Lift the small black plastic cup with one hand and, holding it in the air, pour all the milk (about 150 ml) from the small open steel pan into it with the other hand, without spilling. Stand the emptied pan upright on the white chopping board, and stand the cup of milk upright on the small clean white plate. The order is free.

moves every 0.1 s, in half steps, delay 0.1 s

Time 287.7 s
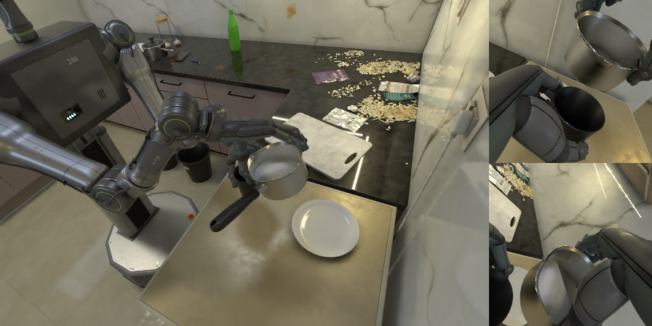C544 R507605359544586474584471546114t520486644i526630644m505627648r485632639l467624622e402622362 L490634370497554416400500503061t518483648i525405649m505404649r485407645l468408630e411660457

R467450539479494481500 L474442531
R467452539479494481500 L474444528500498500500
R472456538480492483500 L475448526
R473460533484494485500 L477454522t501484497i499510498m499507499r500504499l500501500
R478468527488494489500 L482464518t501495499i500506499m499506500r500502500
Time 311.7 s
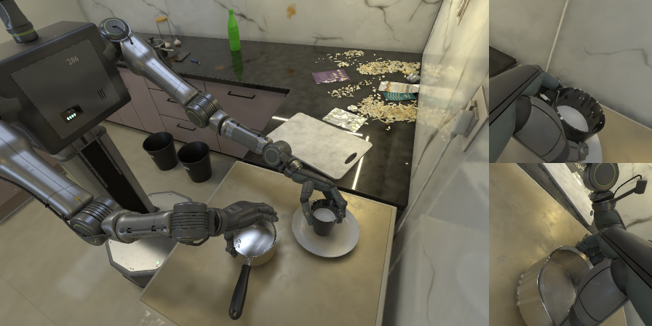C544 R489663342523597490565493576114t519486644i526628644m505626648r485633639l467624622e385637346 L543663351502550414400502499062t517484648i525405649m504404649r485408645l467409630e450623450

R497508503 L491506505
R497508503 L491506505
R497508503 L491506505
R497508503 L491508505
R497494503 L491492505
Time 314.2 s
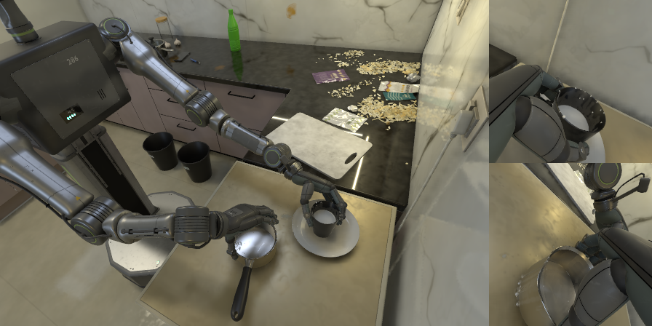C544 R489666342523597490565493576114t518484644i526630644m505628648r485632639l467624622e385637347 L544665351502550414400501499064t518486648i525404649m504404650r485408645l467409630e450622449

Rt500500499i500500499m500500499r500502499 Li500499500m500499500r500499500l500498500
Rt500499499m500500499r500502499l500503498 Lt500501500m500499500r500499500
Rt496498499i500502499m500502499r500503498l500502498 Lt500502500i500498500m500498500r500497500l500497500
Rt504493496i500508495m500507495r500507495l499510493 Lt500506500i500494500m500495500r500493500l500493500
Rt501486493i499511492m500513490r500508494l499514490 Lt500508500i500491500m500492500r500488500l500486499
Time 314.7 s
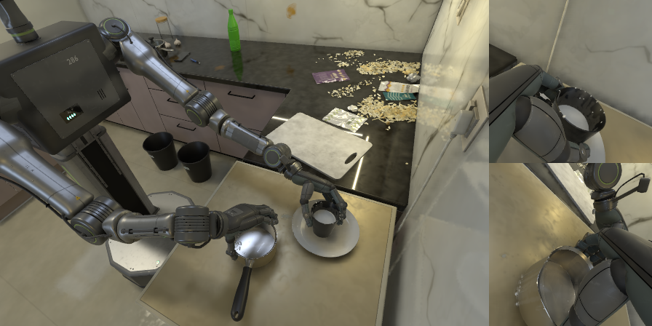C544 R489666342523597490565493576114t517481642i526633642m505631646r485637637l468623622e385637347 L543665351502550414400502499070t518489648i525401649m504401649r485404645l467405630e450622449

Rt500485493i499514490m500515488r500508494l498519485 Lt500509500i500490500m500490500r500487500l500485498
Rt497485490i499514489m500515488r500513489 Lt500510500i500490500m500489500r500487500l500487497
Rm500509493r500509493 Lt499510500i500490500m500489500r500488500l500490496
Rt500497495i500505497l499505495 Lt499510500i499491500m500490500r500490500l500492496
Rt500500498i500500501l499505495 Li499494500
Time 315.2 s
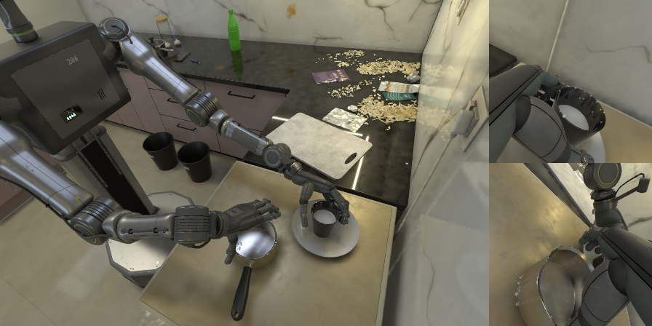C544 R489666342523597490565493576114t517462630i525651628m505650631r485651625l466642607e385637347 L543665351502550414400502499102t518504648i525384649m504384650r485384645l467386627e450622449

Ri500498502r500499501
Li500499500
hold
hold
hold
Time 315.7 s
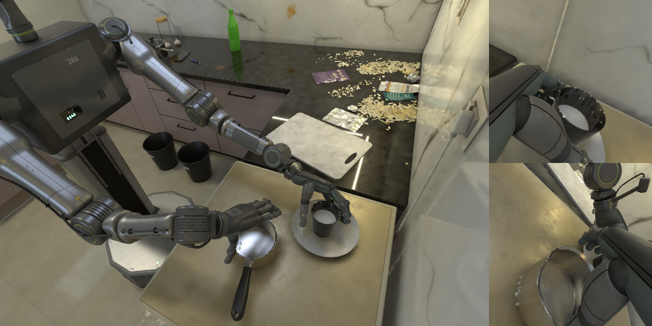C544 R489666342523597490565493576114t518462629i525649630m505650631r485650626l465644604e385637347 L543665351502550414400502499108t517507648i525381649m504381650r485381645l467386627e450622449

hold
hold
hold
hold
R497494503 L492492509
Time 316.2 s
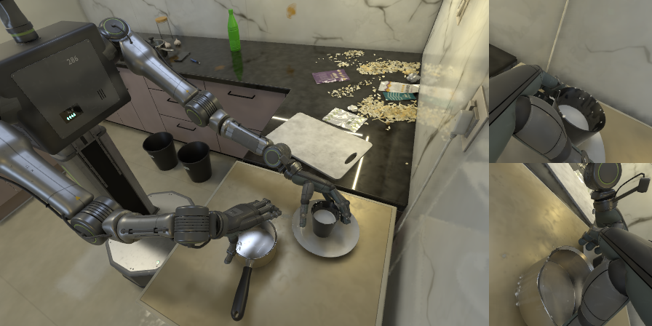C544 R489666342523597490565493576114t518462629i525649630m505650631r485650626l465645604e385637347 L543665351502550414400502499108t517507648i525381649m504381650r485381645l467386627e450622449

R497490503 L492488512
R497482503 L491484523
R497472503 L492478533
R496460501 L491472548
R494452502 L492464555
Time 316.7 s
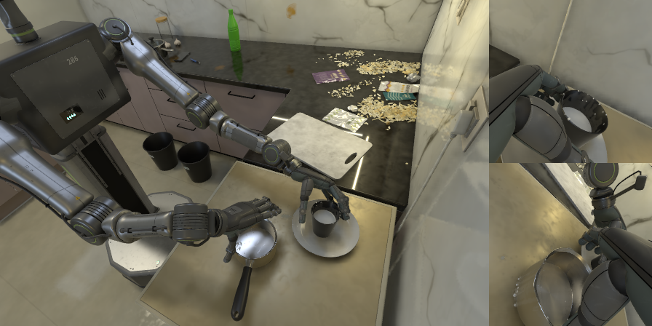C544 R489662342523597490565493576114t518462629i525649630m505650631r485650626l465645604e386637346 L543663355502551414400502499108t517507648i525381649m504381650r485381645l467386627e448629455

R494444502 L491460563
R493438504500498500500 L489454564500502497500
R485440495499492498500 L477432544508510485500
R474448482497482497500 L457406511518522466500
R459462467496476498500 L430392471531534453500
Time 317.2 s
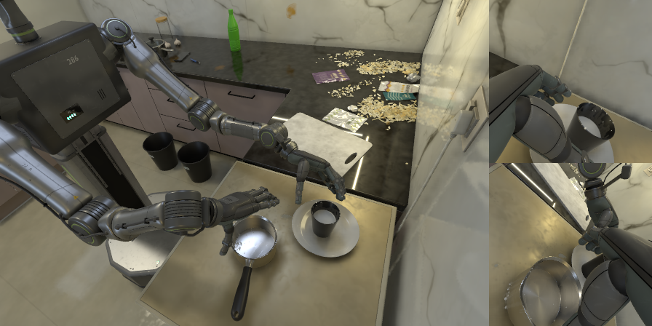C544 R486650341524596490560493580114t517462629i525649630m505650631r485650626l465645604e387633343 L539649365502555417401512505108t517507648i525381649m504381650r485381645l467385627e446639464

R447474453494472500500 L409396441539540448500
R437484446496470501500 L394412422545544451500
R431490441497468503500 L387430415549544453500
R425494440498468504500 L380448413552548456500
R422496437498468504500 L377466416554548459500
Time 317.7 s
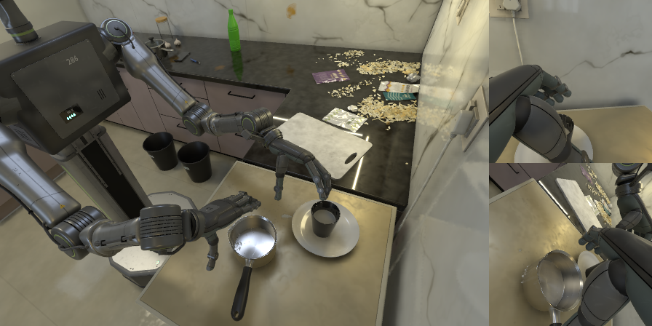C544 R475648331526596492543496590114t517462629i525649630m505650631r485650626l465645604e381631332 L520636352503577436415535538108t517507648i525381649m504381650r485381645l467385627e440637453

R421498439501468504500 L375488422558550463500
R422496443502468506500 L378508431561552466500
R427496449504468505500 L383532447559550473500
R435496458505470503500 L393552465557548480500
R450494472504476502500 L413564485549538490500
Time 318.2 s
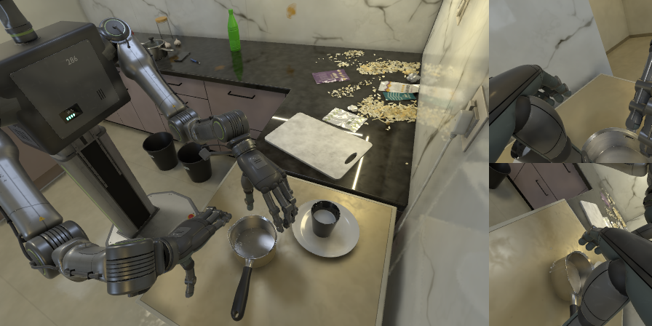C544 R459647319525597499522495597114t517462629i525649630m505650631r485650626l465645604e374628321 L496640340506595471443528577108t517507648i525381649m504381650r485381645l467385627e431631437

R463494484504482502500 L436564499540530495500
R476494494503488500500 L460554508526518499500
L475542511517512501500
L487524509
hold
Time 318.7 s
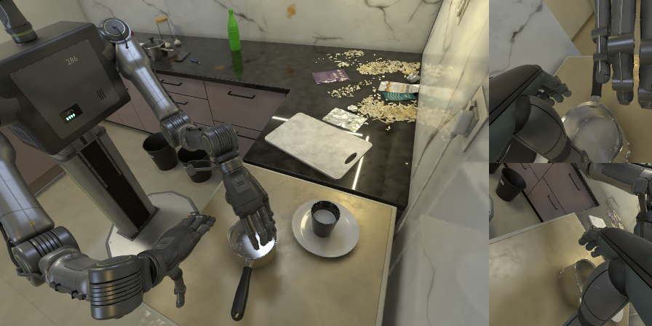C544 R454647317525597504513493599114t517462629i525649630m505650631r485650626l465645604e372627318 L487651341505599489456512589108t517507648i525381649m504381650r485381645l467385627e427631434

L495502504
hold
hold
hold
hold
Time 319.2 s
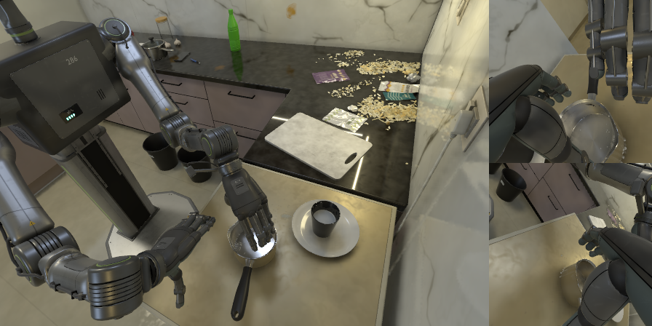C544 R454647317525597504513493599114t517462629i525649630m505650631r485650626l465645604e372627318 L487651341505599490456512589108t517507648i525381649m504381650r485381645l467385627e427631434

hold
R500496506 L500498506
R501496507 L501498507
hold
hold
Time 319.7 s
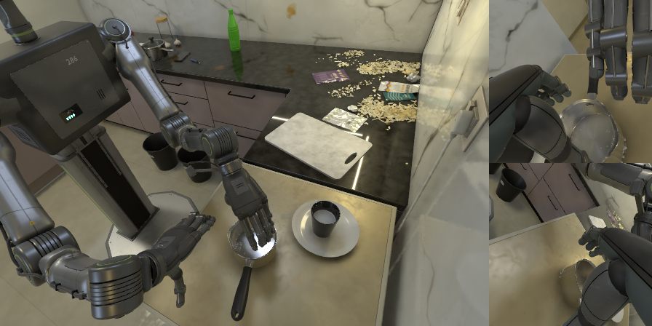C544 R455647318525597504513493599114t517462629i525649630m505650631r485650626l465645604e372627318 L487651341505599490456512589108t517507648i525381649m504381650r485381645l467385627e427632434

hold
hold
Lt500501499i500498499m500500499
Lt501510497i500488495m500493497r500497499l499495498
Lt498521491i500480489m500482491r500486494l499490495
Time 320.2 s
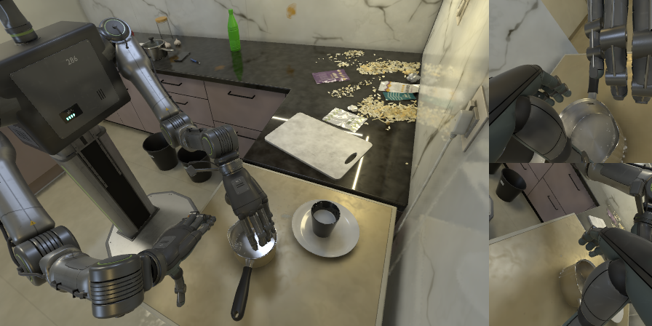C544 R455647318525597504513493599114t517462629i525649630m505650631r485650626l465645604e372627318 L487651341505599490456512589113t518510647i525378648m504380648r485381645l467385626e427632434

Lt500529484i500473483m500472483r500475486l498480487
Lt501527480i500478483m501473481r500474483l497474479
Lt500515486i500487489m501483487r500477483l497476477
Lt500507492i500492493m500491493
Lt500501497
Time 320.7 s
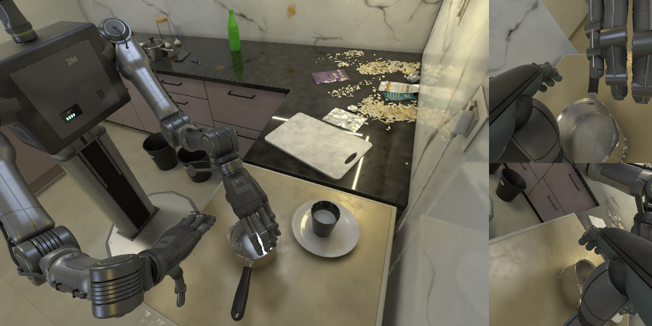C544 R455647318525597504513493599114t517462629i525649630m505650631r485650626l465645604e372627318 L487651341505599490456512589114t517543626i525348628m505347627r485346623l464355604e427632434

Ll499496495
L500502503t500496502i500504504m500504504r500505504l500500501
L500508503500498500500t500498501i500502501m500501500
L498520501t500493505i500505503m500503501
L498536501500496500500t500498502i500502502m500502502r500501501
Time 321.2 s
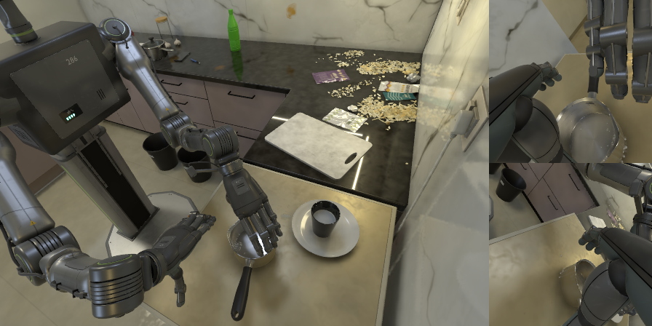C544 R455647318525597504513493599114t517462629i525649630m505650631r485650626l465645604e372627318 L487653341505599490455512589114t517540628i525349628m505348628r485350626l464355603e427632434

L498550501t500496503i500502502m500501502
L498564501t500501500i500499500m500499501l500499499
L500568503t501500500i500501500m501500500
L500568503t500501499i500500501m500501501
L500554503l500500501
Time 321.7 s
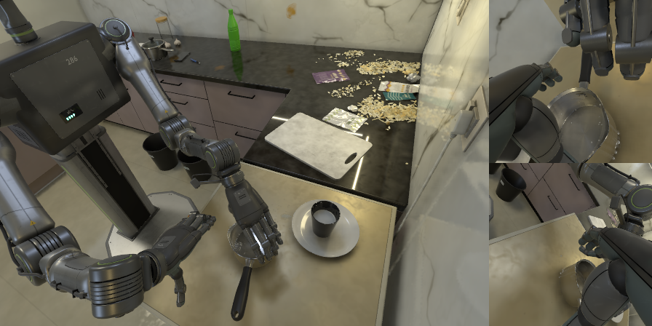C544 R455647318525597504513493599114t517462629i525649630m505650631r485650626l465645604e372627318 L487667341505599490454511588114t518538629i525351630m505349630r485350626l464354602e424635435

L498540504m500501501
L498524504
Li500500499
L498504501l500499499
hold
